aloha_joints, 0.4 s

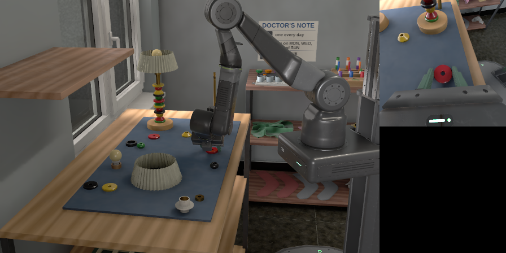R joints 6 59 112 -61 49 -11, 389 -214 25, -32 -63 -70, -89 45 0, 46. Torso joints 454. Base. Camera 838 1338 699, -22 -91 -34, -97 24 -2
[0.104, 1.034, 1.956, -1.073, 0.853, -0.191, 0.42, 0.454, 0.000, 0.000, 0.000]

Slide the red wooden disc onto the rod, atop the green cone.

[0.176, 0.874, 1.991, -1.072, 0.888, -0.341, 0.36, 0.454, 0.000, 0.000, 0.000]
